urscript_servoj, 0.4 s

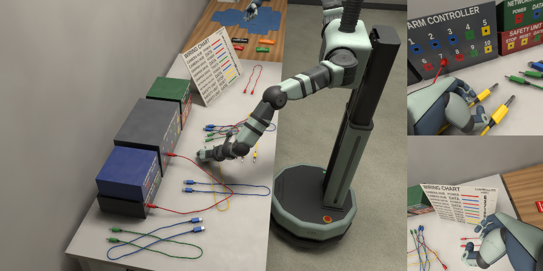R joints 165 29 -20 97 -21 -52 45, 479 -310 1158, -11 84 -53, 65 -35 -68, 14, tips 14 20 90, 14 58 91, 5 37 62, -8 34 56. L joints 85 33 -16 50 -56 4 11, 569 382 798, 8 -56 -82, -99 -15 0, 12, tips 15 -22 90, 15 -56 91, 5 -37 63, -8 -34 56. Torso joints 762. Base. Camera 339 1475 1867, 17 -74 -65, -98 -21 -1
servoj([2.8719, 0.5128, -0.3536, 1.6991, -0.3701, -0.9071, 0.7775]) # right
rq_move(209) # right
set_thumb([0.014, 0.020, 0.090]) # right
set_index([0.014, 0.058, 0.091]) # right
set_middle([0.005, 0.037, 0.062]) # right
set_ring([-0.008, 0.034, 0.056]) # right
servoj([1.4776, 0.5752, -0.2763, 0.8775, -0.9789, 0.0736, 0.1890]) # left
rq_move(217) # left
set_thumb([0.015, -0.022, 0.090]) # left
set_index([0.015, -0.056, 0.091]) # left
set_middle([0.005, -0.037, 0.063]) # left
set_ring([-0.008, -0.034, 0.056]) # left
set_torso([0.762])
set_base([0.000, 0.000, 0.0000])

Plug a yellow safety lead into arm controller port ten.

servoj([2.8734, 0.5127, -0.3544, 1.7001, -0.3701, -0.9074, 0.7774]) # right
set_index([0.014, 0.058, 0.092]) # right
set_middle([0.006, 0.036, 0.063]) # right
servoj([1.4866, 0.5746, -0.2809, 0.8886, -0.9802, 0.0730, 0.1860]) # left
rq_move(236) # left
set_thumb([0.015, -0.027, 0.090]) # left
set_index([0.015, -0.052, 0.091]) # left
set_base([0.000, 0.000, 0.0001])
